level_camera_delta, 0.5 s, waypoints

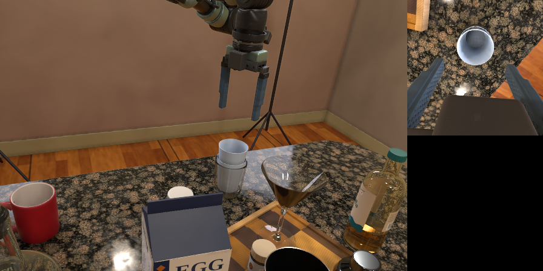R 105 294 698, 0 100 -1, -76 1 65, 80. Camera 1441, 4 47 88, 100 -9 0

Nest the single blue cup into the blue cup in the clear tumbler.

R500490500500500500500
